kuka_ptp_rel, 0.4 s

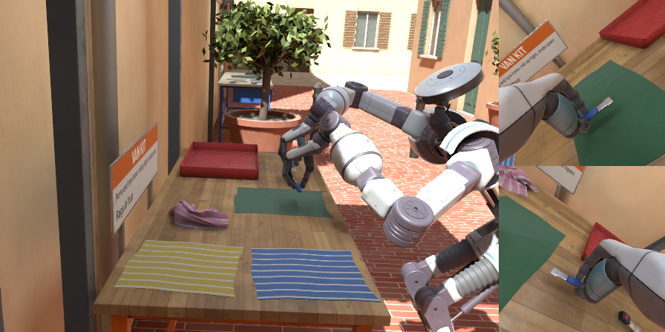R joints 149 53 -105 122 -112 74 -106, 714 -162 941, -1 -1 -100, 100 -1 -1, 12, tips 21 38 154, 30 69 154, 6 70 154. L joints 102 47 -48 122 54 -98 52, 717 163 944, 1 1 -100, -99 10 -1, 11, tips 21 -36 154, 30 -69 154, 5 -66 155. Torso joints 270. Base. Camera 881 1900 1459, 0 -97 -26, -100 -2 4

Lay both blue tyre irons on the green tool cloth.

R: PTP_REL {A1 -0.04, A2 0.04, A3 -0.01, A4 -0.05, A5 0.00, A6 -0.06, A7 -0.07}
R: GRIP(0.0)
L: PTP_REL {A1 -0.35, A2 -0.32, A3 -0.34, A4 0.22, A5 -0.58, A6 0.03, A7 0.40}
L: GRIP(0.5)
